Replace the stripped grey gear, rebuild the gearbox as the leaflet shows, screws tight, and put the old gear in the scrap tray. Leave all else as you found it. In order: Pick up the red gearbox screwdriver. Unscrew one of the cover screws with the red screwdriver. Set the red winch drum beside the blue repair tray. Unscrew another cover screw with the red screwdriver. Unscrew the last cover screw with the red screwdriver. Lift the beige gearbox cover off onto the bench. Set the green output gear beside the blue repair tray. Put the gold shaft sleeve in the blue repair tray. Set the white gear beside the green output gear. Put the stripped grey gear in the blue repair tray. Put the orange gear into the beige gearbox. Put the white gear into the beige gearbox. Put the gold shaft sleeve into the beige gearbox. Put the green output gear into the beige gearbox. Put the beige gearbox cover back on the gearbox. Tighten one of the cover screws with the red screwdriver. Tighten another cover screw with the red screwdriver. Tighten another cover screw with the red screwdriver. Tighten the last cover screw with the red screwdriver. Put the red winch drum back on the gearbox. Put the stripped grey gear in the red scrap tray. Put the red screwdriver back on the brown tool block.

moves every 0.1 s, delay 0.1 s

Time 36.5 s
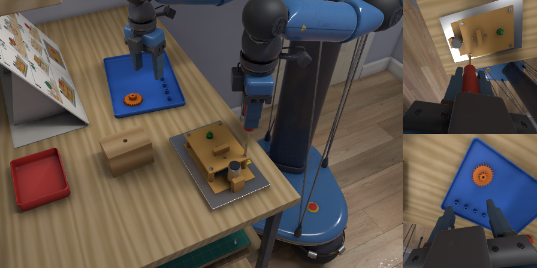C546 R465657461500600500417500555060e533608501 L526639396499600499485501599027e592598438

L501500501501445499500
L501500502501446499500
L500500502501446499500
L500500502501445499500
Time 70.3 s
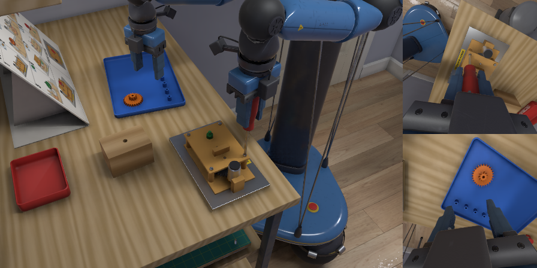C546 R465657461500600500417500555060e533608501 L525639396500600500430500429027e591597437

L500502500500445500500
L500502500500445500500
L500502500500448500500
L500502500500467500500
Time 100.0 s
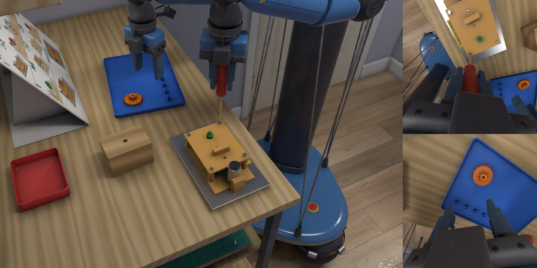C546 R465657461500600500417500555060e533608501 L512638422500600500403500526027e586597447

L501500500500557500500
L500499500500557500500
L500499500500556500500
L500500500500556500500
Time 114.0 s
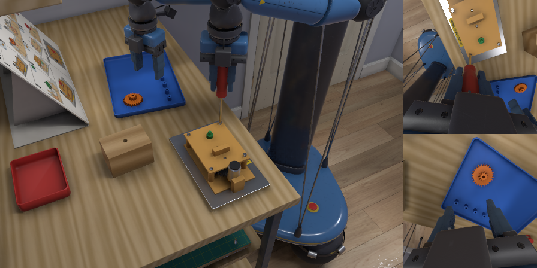C546 R465657461500600500417500555060e533608501 L512639422500600500400500497027e586597447

L500502500500444501500
L500502500500444501500
L499502500500444500500
L499502500500444500500
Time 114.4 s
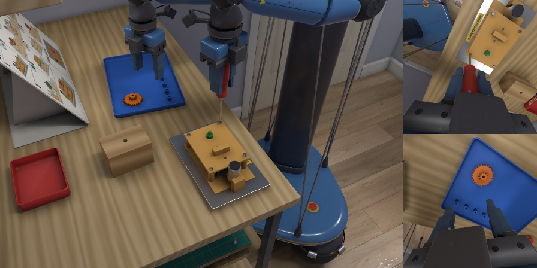C546 R465657461500600500417500555060e533608501 L512639422500600500436500423027e586597447

L500502500500444501500
L500502500500449501500
L500502500500468501500
L500502500500488500500
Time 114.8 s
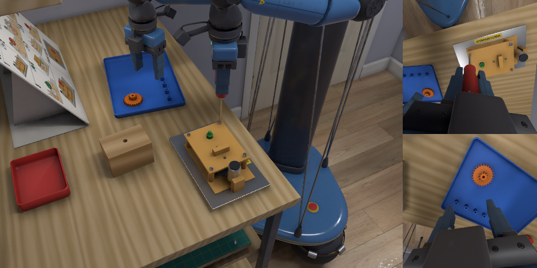C546 R465657461500600500417500555060e533608501 L512639422500600500507500400027e586597447

hold
hold
L500498500500502500500
L500495500500509501500
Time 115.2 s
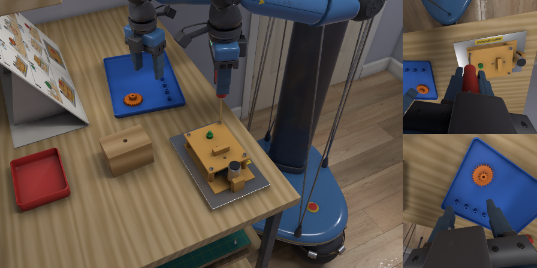C546 R465657461500600500417500555060e533608501 L512639422500600500511500401027e586597447

L500495500500528500500
L500498500500547500500
L500499501500555500500
L501499501500556500500
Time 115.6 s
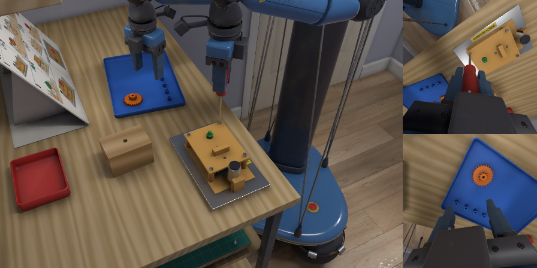C546 R465657461500600500417500555060e533608501 L512637422500600500460500408027e586597447

L501499501500556500500
L500500500500556500500
L500500500500557500500
L501499500500557500500
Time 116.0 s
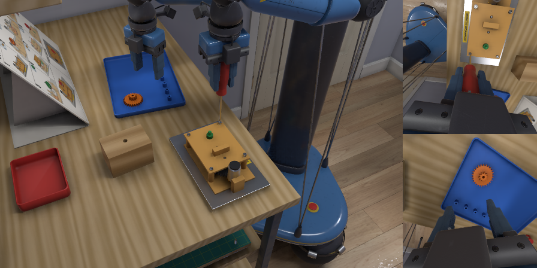C546 R465657461500600500417500555060e533608501 L512637422500600500404500471027e586597447

L501499500500557500500
L501500500500556500500
L500500500499556500500
L500500500499556500500
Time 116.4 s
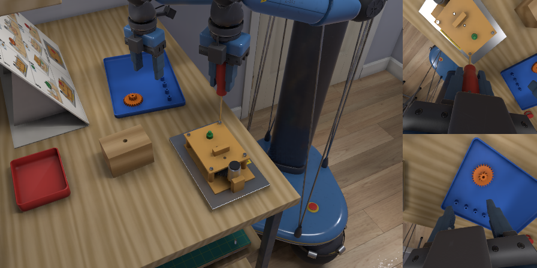C546 R465657461500600500417500555060e533608501 L512637422500600500417499556027e586597447

L501499500500557499500
L501499500500557499500
L500500499500556500500
L500500499500556500500
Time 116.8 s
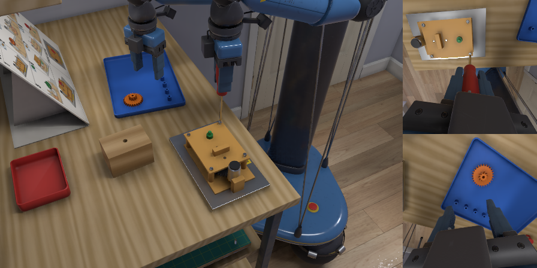C546 R465657461500600500417500555060e533608501 L512637422500600500490500599027e586597447

L500500500500556500500
L500500500500557500500
L500500500500557500500
L500500500500556500500
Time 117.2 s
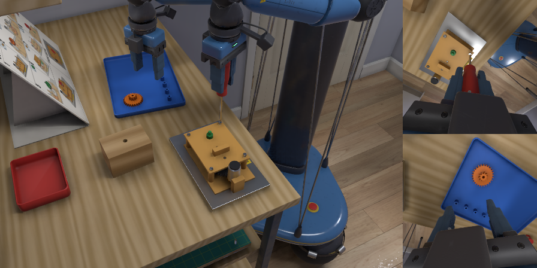C546 R465657461500600500417500555060e533608501 L512637422500600500570500572027e586597447

L500501500500556500500
L499503500500552501500
L499504500500529501500
L501503500500503500500
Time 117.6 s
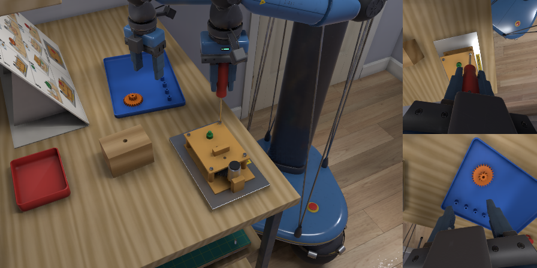C546 R465657461500600500417500555060e533608501 L512638422500600500600500502027e586597447

L501503500500489500500
L500503500500481500500
L500502500500466500500
L500502500500451500500
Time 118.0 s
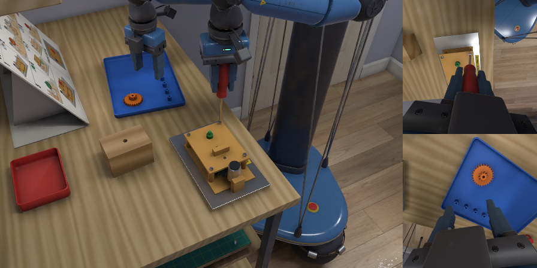C546 R465657461500600500417500555060e533608501 L512639422500600500597500523027e586597447

L500502500500445500500
L501502500500444500500
L501502500500444501500
L500502501500444500500
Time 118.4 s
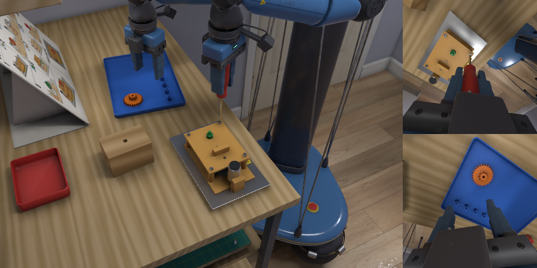C546 R465657461500600500417500555060e533608501 L512639422500600500549500587027e586597447

L500502501500445500500
L500502501500444500500
L500502500500444500500
L500502500500445500500
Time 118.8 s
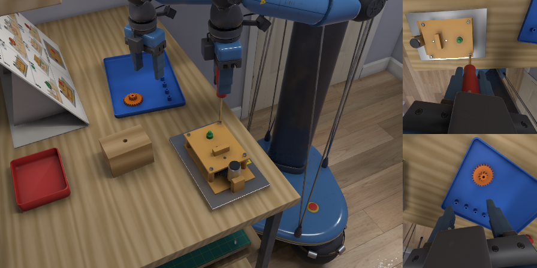C546 R465657461500600500417500555060e533608501 L512639422500600500468500595027e586597447

L500502500500444501500
L500502500500444501500
L500502500500444501500
L499502500500444500500
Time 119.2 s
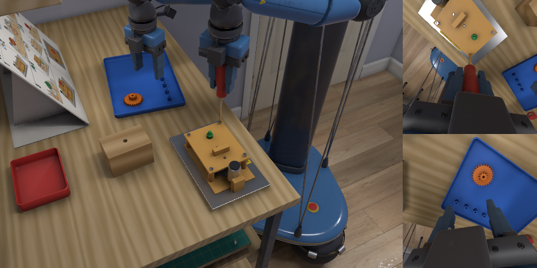C546 R465657461500600500417500555060e533608501 L512638422500600500408500539027e586597447

L499502500500444500500
L500502500500445501500
L500502500500444501500
L500502500500444501500
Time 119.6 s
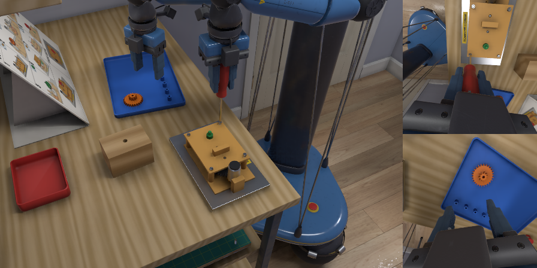C546 R465657461500600500416500555060e533608501 L512638422500600500410500457027e586597447

L500502500500444500500
L500502500500444500500
L500502499500444500500
L500502499500449500500
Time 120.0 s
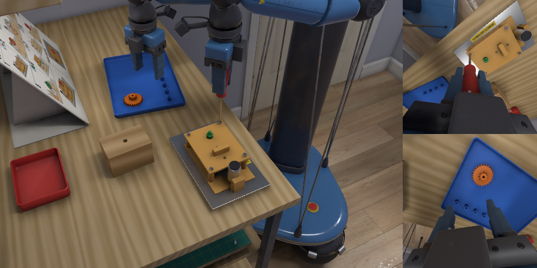C546 R465657461500600500417500555060e533608501 L512638422500600500473500404027e586597447

L500502500500468500500
L500502500500488501500
hold
hold
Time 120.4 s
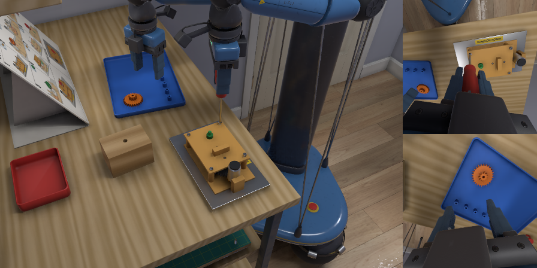C546 R465657461500600500416500555060e533608501 L512638422500600500512500401027e586597447

L500498500500502500500
L500495500500509500500
L500495500500527500500
L500497501500545500500
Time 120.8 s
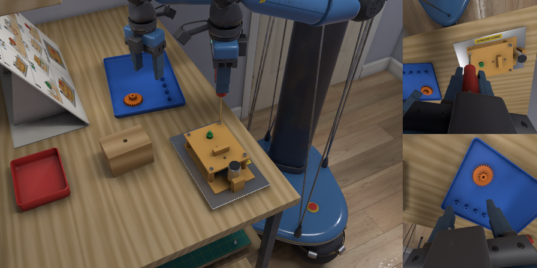C546 R465657461500600500417500555060e533608501 L512637422500600500499500400027e586597447

L500499501500552500500
L500500501500553500500
L501500500500554500500
L501501500500554500500
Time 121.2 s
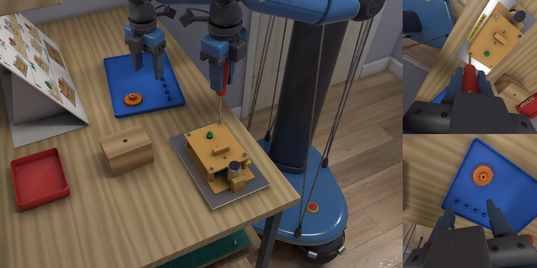C546 R465657461500600500417500555060e533608501 L512637422500600500428500431027e586597447

L500502500500554500500
L500503500500550500500
L501503500500527500500
L501503501500502500500
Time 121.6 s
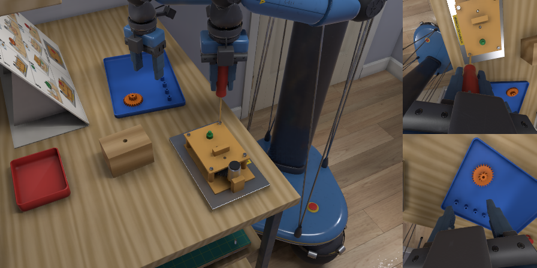C546 R465657461500600500417500555060e533608501 L512638422500600500400500499027e586597447

L500503500500489500500
L500502500500481500500
L500502500500466500500
L500502500500451500500
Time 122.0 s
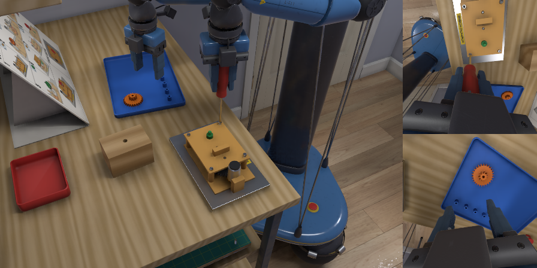C546 R465657461500600500417500555060e533608501 L512638422500600500403500477027e586597447

L500502500500445500500
L500502500500448500500
L500502500500468500500
L500502500500488500500
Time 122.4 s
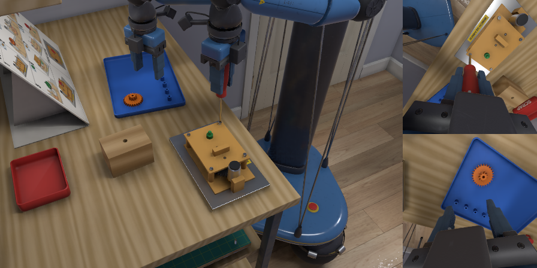C546 R465657461500600500417500555060e533608501 L512638422500600500444500417027e586597447

hold
hold
L500497500500503500500
L500492500500509500500
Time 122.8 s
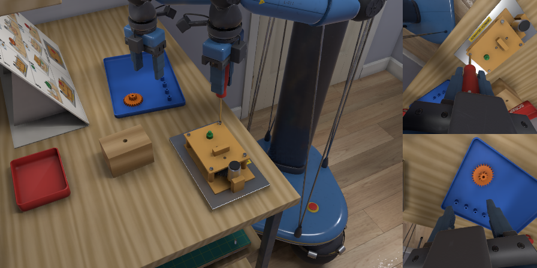C546 R465657461500600500417500555060e533608501 L512638422500600500448500415027e586597447

L498493499500527500500
L496497498500546500500
L493499496500554500500
L489499495500555500500
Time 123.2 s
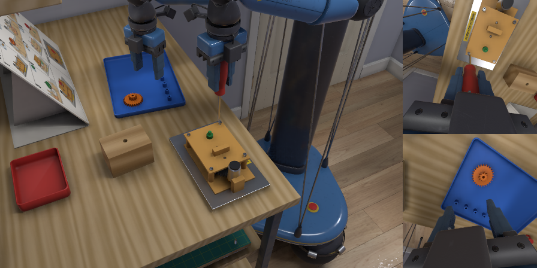C546 R465657461500600500417500555060e533608501 L510636421500600500412500452027e585596447

L486500493500556500500
L484499492500556500500
L483499491500556500500
L483499491500556500500
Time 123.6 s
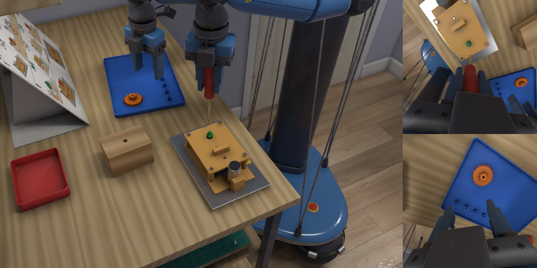C546 R465657461500600500417500555060e533608501 L504636418500600500406500535027e579592444

L483499491500556501500
L484499491500555501500
L486499492500555500500
L488499493500556500500
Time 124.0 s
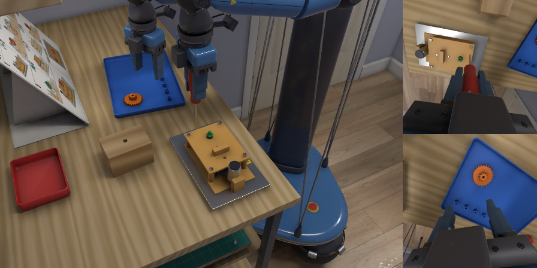C546 R465657461500600500417500555060e533608501 L497636414500600500466500594027e572586441

L491499495499556500500
L495500497499556501500
L498503499500556500500
L499505500500556500500
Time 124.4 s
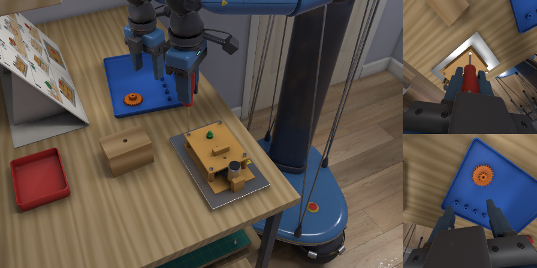C546 R465657461500600500417500555060e533608501 L493637412500600500550500587027e568583439

L499506500500556500500
L500506500500550500500
L500504500500522500500
L501502500500490501500
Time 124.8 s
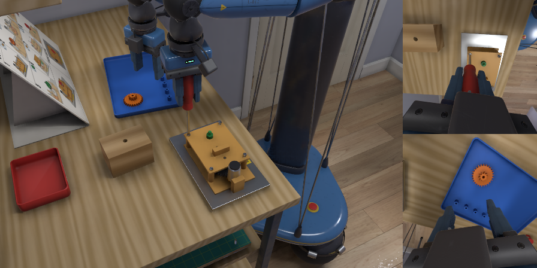C546 R465657461500600500417500555060e533608501 L493639412500600500596500529027e568582439

L501502500500467501500
L500502500500453500500
L500501500500448500500
L500501500500447500500
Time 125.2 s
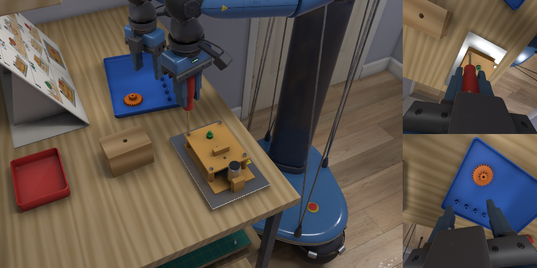C546 R465657461500600500417500555060e533608501 L493639412500600500567500574027e568582439

L500501500500447500500
L500501500500447500500
L500501500500447500500
L500501500500447500500
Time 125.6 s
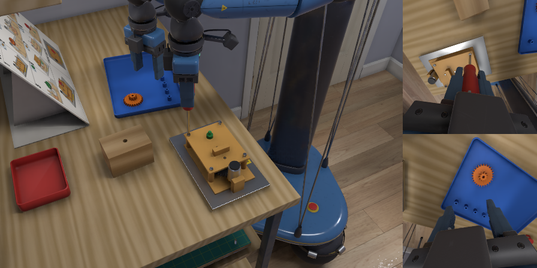C546 R465657461500600500417500555060e533608501 L493639412500600500492500600027e568582439

L500501500500447500500
L500501500500447500500
L500501500500447500500
L500501500500447500500
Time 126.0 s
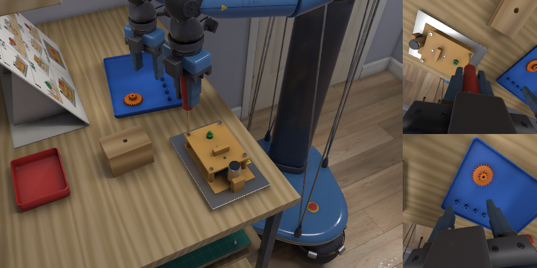C546 R465657461500600500417500555060e533608501 L493639412500600500423500563027e568582439

L500501500500447500500
L500501500499447500500
L499501500499447500500
L500501500500447500500
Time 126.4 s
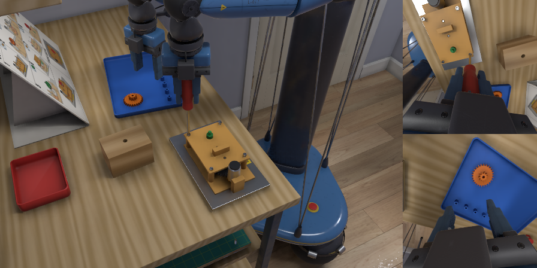C546 R465657461500600500417500555060e533608501 L493639412500600500401500488027e568582439

L500501500500447501500
L500501499500447501500
L500501499500447500500
L499501499500447500500
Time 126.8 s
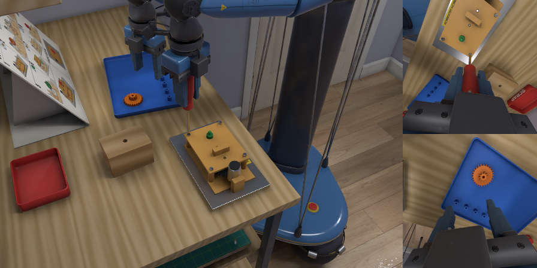C546 R465657461500600500416500555060e533608501 L493639412500600500441500419027e568582439

L500501500500448500500
L500501500499452500500
L500501500500470500500
L500501499500490500500
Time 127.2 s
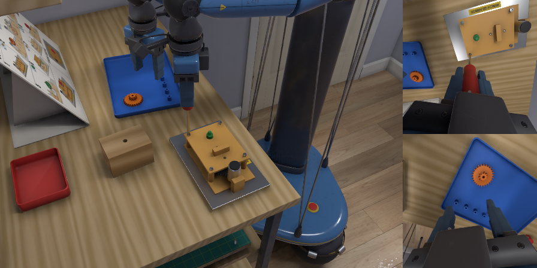C546 R465657461500600500417500555060e533608501 L493639412500600500510500401027e568582439

hold
hold
hold
L500498500499503500500
L500495500499509501500
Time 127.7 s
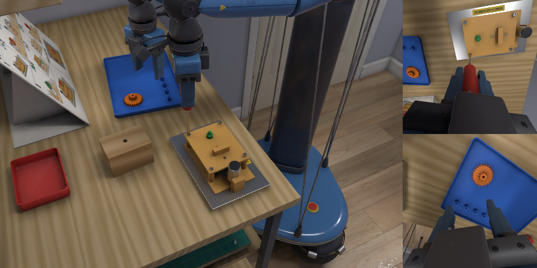C546 R465657461500600500417500555060e533608501 L493639412500600500514500401027e568582439

L500494500500528500500
L501497501500548499500
L500499501500555500500
L500500501500556500500
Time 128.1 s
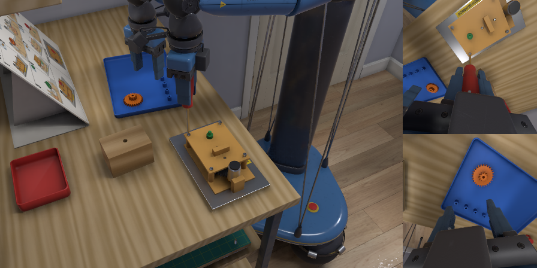C546 R465657461500600500417500555060e533608501 L493638412500600500462500407027e568582439

L500499500500557500500
L501499500500556500500
L501500500500556500500
L501500500500557500500
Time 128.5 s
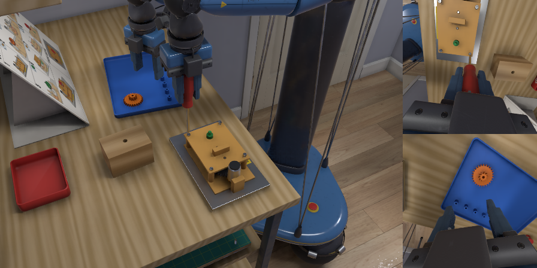C546 R465657461500600500417500555060e533608501 L493638412500600500405500469027e568582440

L501499500500557500500
L501499500500556500500
L500500500500556499500
L500500500500557499500
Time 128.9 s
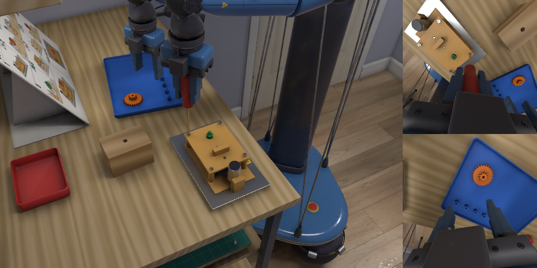C546 R465657461500600500417500555060e533608501 L493638412500600500415500553027e568583440

L500499500500557500500
L500499500500557500500
L501499500500556500500
L500499500500556500500
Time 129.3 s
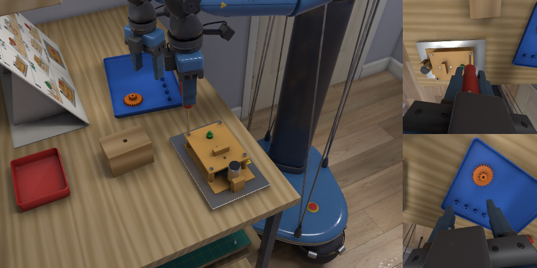C546 R465657461500600500417500555060e533608501 L493638412500600500487500599027e568582439

L500500499500557500500
L500500499500557500500
L500500500500556500500
L500500500500557501500
